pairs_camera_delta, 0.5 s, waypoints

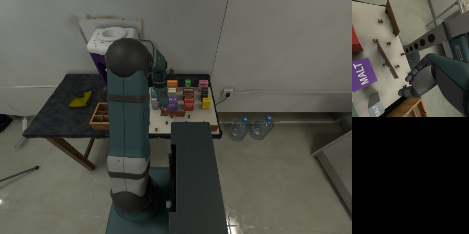R -85 -67 840, -30 33 90, 36 91 -21, 16, tips 15 11 125, 20 41 114, 5 42 113. Base. Head -90 52. Camera 1533, 0 -61 -79

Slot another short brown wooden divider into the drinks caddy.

position x=+74 y=+3 z=-2 rotation rx=-4.2 ry=+15.0 rz=+13.7 grip=+1 thumb thumb_x=+0 thumb_y=-1 thumb_z=+0 index index_x=+0 index_y=+0 index_z=+0 middle middle_x=+0 middle_y=-1 middle_z=+0 | base forward=+0 left=+0 turn_left=+0.0 | head pan=+0.1 tilt=+0.0
